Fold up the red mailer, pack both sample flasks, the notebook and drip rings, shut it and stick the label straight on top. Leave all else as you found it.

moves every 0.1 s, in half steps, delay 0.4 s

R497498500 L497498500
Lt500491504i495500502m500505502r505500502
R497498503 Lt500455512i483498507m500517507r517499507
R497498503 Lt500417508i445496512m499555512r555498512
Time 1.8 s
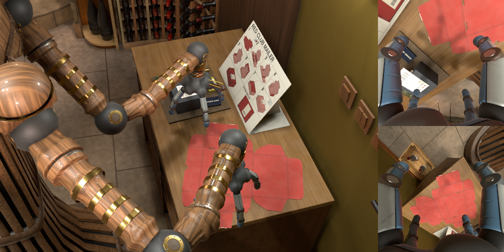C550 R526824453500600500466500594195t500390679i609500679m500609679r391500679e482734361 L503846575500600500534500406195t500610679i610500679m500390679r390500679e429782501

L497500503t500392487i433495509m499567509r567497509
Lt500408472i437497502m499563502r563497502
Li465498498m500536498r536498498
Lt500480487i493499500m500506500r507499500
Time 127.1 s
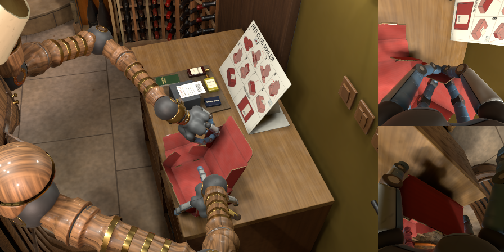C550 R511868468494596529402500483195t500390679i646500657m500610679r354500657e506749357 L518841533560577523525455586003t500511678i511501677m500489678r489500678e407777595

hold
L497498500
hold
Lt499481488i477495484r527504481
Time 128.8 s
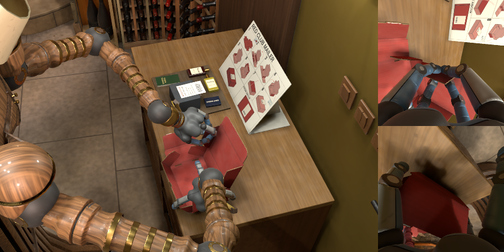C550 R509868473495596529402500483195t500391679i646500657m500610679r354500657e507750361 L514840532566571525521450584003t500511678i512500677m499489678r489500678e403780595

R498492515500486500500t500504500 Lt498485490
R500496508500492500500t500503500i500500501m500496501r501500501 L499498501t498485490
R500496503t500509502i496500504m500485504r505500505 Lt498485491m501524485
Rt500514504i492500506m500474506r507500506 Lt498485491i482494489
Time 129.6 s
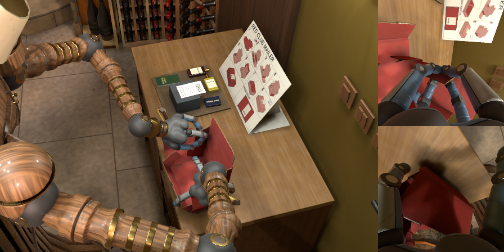C550 R509866477492596528403500474192t500395680i645500658m500606680r355500658e508749366 L507840529577556529511442581003t500512678i512500677m499489678r489500678e397786595

Rt500511499i492500505m501492498r508500505 Lt498484490
Rt500512499i492500505m502488498r508500505 Lt498484490
Rt500512498i492500505m502486497r508500505 Lt498484490
Rt500507498i491500505m503492498r509500505 Lt498484490
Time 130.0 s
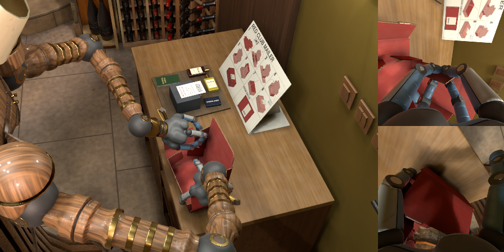C550 R509866477492596528403500474153t500410683i635500666m499583685r365500666e508749366 L507840529577556529512442581003t500512678i512500677m500489679r489500678e396786595

Rt500503498i491500504m503498498r508500504 Lt498484490
Rt500500499i493500504m504503499r506500503 Lt498484490
Rt500498500i499500500m503506499r501500500 Lt499492496i491496495m500512493r512503493
Rt500497500i506500497m501506499r495500497 Lt500499500i499500500m500501500r501500500
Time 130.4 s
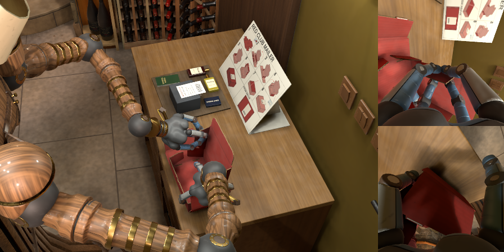C550 R509866477493596528403500475145t500416681i625500672m498581682r374500672e508749366 L507840529577556529512442581003t500512678i512500677m499489679r489500678e397786595

Ri511500494r490500495 Lt500501500i501500500m500499500r499500500
Rt500501500i513500493m499500500r488500493 Lt500501499i502500499m500499499r499500499
Ri512500493m499499500r488500493 Lt500502499i502499499m501499499r499501499
Rt500501500i510500494m499499500r490500493 Lt500502499i503499499m501498499r498501499
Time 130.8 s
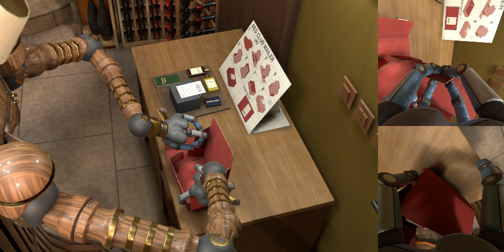C550 R509866477493596528403500475151t500413679i617500677m501584680r382500676e508749366 L507840529577556529512442581004t500512678i512500678m499489679r488500678e396786595

Ri508500494r491500494 Lt500509500i510499501m501489500r490501500
Ri506500495r493500495 Lt500517500i518499501m501481499r483501500
Ri505500496m499499500 Li515500501m501484500
Ri504500497r497500497 Lt500508501i509500501m500491501r491500501
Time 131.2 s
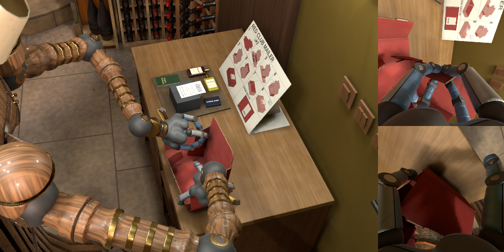C550 R509866477493596528403500474156t500412679i630500669m501588679r370500669e508749366 L507840529577556529511442581008t500514678i514501677m499486679r486499679e396786595

Ri503500498m500499500r497500498
Ri502500499 Li500500501
Ri502500499r498500499 L486490494
Rr499500499 L465474486
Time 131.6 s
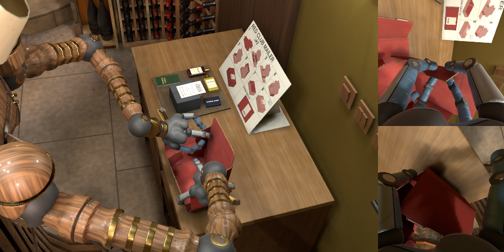C550 R509866477492596528403500474158t500411679i639500663m500589679r361500663e508749366 L507840529577556529511442581038t500529678i528500678m500472678r473500678e396786595

Ri501500499 L449466493t500505500i505500500m500495500r494500500
Rr498500498 L442466511t500511500i511500500m500489500r489500500
L439472538500498500500t500515500i516500500m500484500r484500500
L440480564499496501500t500517500i518500500m500482500r482500500
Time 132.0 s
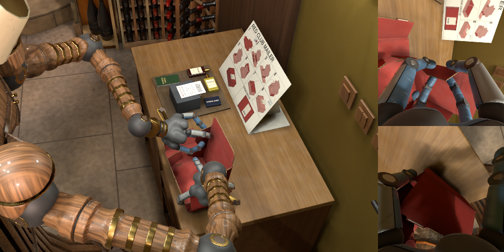C550 R509866477492596528403500474158t500412679i643500660m500589679r357500660e508749366 L506839529577556529511442581043t500531679i531500679m500469679r469500679e396786595

L451490568491492505500t500515500i517500500m500483500r483500500
L470500544481482509500
L487508521477476511500
L496512507476476512500
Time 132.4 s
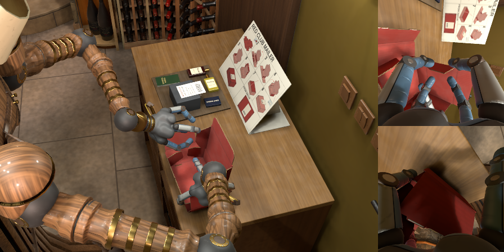C550 R509866477492596528403500474158t500412679i642500661m500589679r358500662e508749366 L494832531578556530511442581062t500541679i540500679m500460679r460500679e388783600

L499512501476476512500
L499512501476476512500
L499512501476476512500
L499512501477476511500
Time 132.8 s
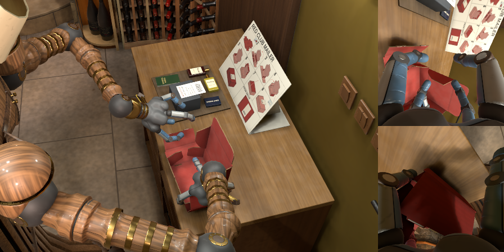C550 R509866477492596528403500474158t500412679i642500661m500589679r358500662e508749366 L487832542571564531504453588093t500556679i556500679m500444679r444500679e376782604

L498512504477476511500
L500512503476476512500
L499512501476476512500
L497512503477476511500
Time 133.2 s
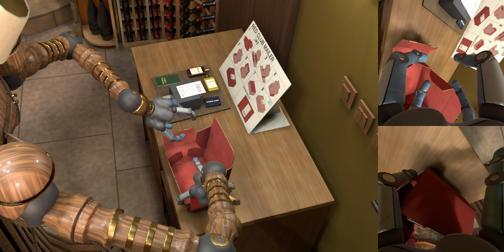C550 R509866477492596528403500474158t500412679i642500661m500589679r358500662e508749366 L486836542559576529490471595093t500556679i557500679m500443679r443500679e376789600

L498512504477476511500
L500512503476476512500
L498512504476476512500
L498512504477476511500
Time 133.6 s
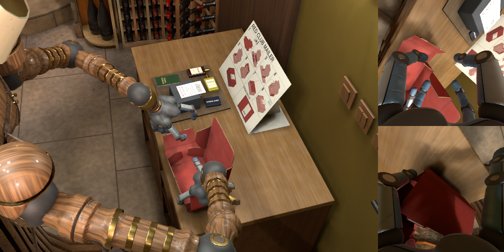C550 R509866477492596528403500474158t500412679i642500661m500589679r358500662e508749366 L486839543546585524474487596093t500556679i557500679m500443679r443500679e377796595

L497514503477476511500
L497514503477478511500
L498512504476478512500
L500512506476476512500
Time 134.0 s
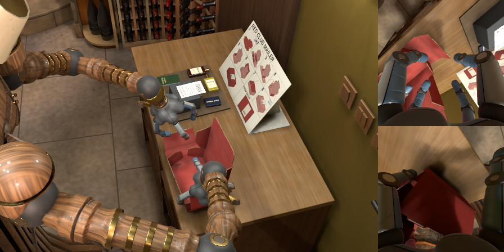C550 R509866477492596528403500474158t500412679i642500661m500589679r358500662e508749366 L485842544535593515457502590093t500556679i557500679m500443679r443500679e378803591

L498514504477476511500e503514486
L496514504477476511500
L497512506477476511500
L497514506476476512500
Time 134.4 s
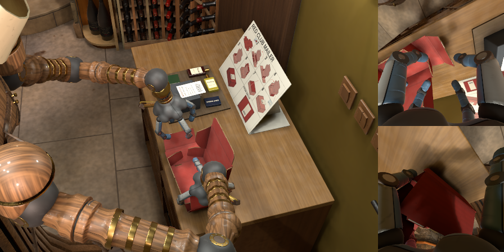C550 R509866477492596528403500474158t500412679i642500661m500589679r358500662e508749366 L485846544525597502441513579093t500556679i557500679m500443679r443500679e378808586

L498514504474476510500
L498514504476476509500
L497524503478478509500
L499542499481482509500
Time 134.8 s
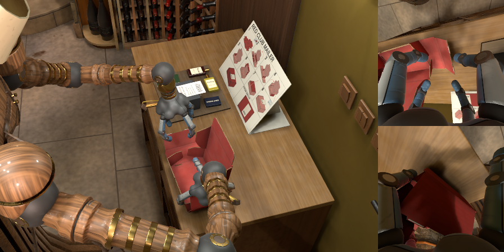C550 R509866477492596528403500474158t500412679i642500661m500589679r358500662e508749366 L485849545517598488426521563093t500556679i557500679m500443679r443500679e377812582

L500556494487488507500
L502564490
L503560483e498514483
Rt500501500 L505548473r502497500e503510486
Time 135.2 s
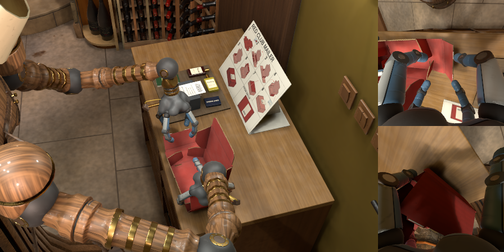C550 R509866477492596528403500474158t500412679i642500661m500589679r358500662e508749366 L484853545513595473414524544093t500556679i557500679m500443679r443500679e376816578

Rm499499500 L511530462
Rm499499500 L514516454t500494498i496500499m500504499r505492500
L513506458t500489497i491500498m500509498r510490499
L510502469494502497500
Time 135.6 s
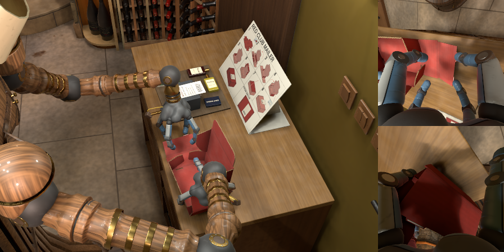C550 R510865477493596529403500475160t500410679i642500661m501589679r358500662e508749365 L485866545511594469410523538097t500560680i557500679m500443679r441505679e375820573

Lt500487498i495500499
Lm500502500
hold
L502502485
